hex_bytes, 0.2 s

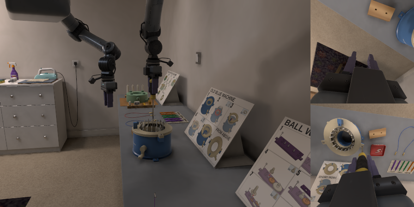R -10 199 1122, 0 100 1, -44 -1 90, 30. L -245 284 1184, 0 100 0, 50 0 -87, 36. Base. Camera 473, 0 23 97, 100 -1 0

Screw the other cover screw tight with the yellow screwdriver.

7FD7FB8018038002A8FFF8008008008008008009D9800800800
